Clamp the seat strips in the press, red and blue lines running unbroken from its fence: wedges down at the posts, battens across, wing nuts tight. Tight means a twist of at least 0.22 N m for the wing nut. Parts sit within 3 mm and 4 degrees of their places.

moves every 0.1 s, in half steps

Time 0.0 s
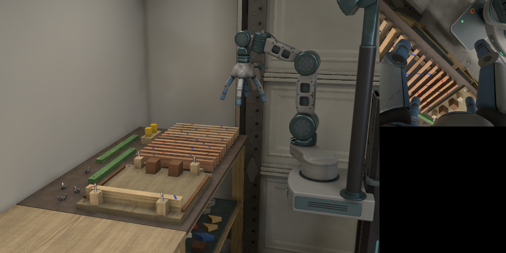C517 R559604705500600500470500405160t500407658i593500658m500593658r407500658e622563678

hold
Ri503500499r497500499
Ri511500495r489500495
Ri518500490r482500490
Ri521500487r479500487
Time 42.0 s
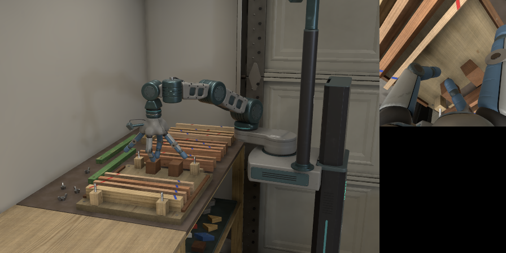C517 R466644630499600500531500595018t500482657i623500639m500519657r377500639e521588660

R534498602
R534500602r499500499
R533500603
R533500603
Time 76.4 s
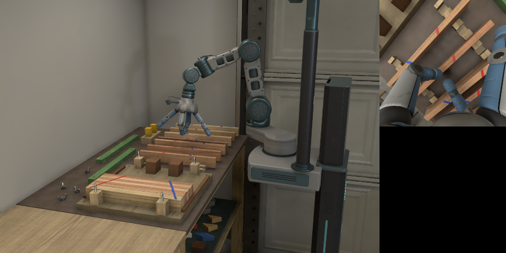C517 R492644710486598484530519594014t500484655i622500640m500516654r378500640e567553717

R533502606502500501500t500508495i496500504m500487493r504500504
R535502607t500501500i501500499m500499500r499500499
R535502604503500502500t500493503i502500498m500507504r498500498
R533502603
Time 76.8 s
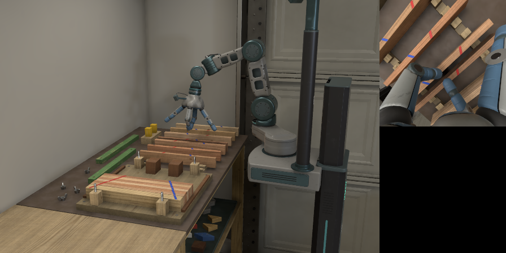C517 R500645732484598486529519594015t500483656i623500639m500516655r377500639e573554724

R533502606503502502500
R533502606
R533502606501500503500
R533504606501500503500
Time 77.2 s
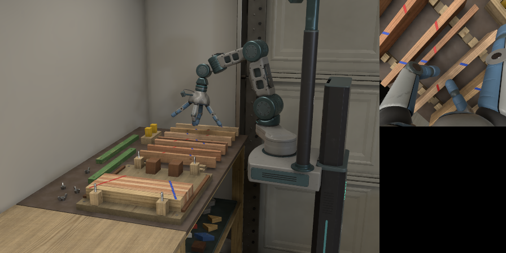C517 R507645755482597486529519594023t500479657i624500638m500521657r376500639e576555730

R533504606503502502500
R535502604503502502500e509516547
R535502604
R535502607502500504500
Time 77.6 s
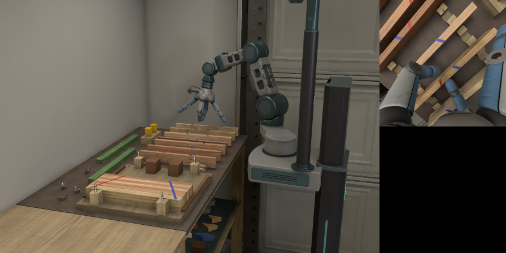C517 R514646777481597487529518594023t500479657i624500638m500521657r376500638e577558740

R532502605
R531502602
R527504587502502501500
R520502565
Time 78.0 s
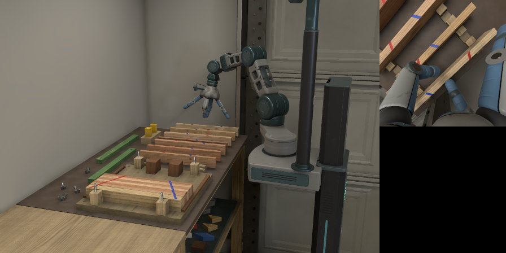C517 R520646796479597488529518594023t500479657i624500638m500521657r376500638e577563752

R512500535503500502500
R502500511
hold
hold
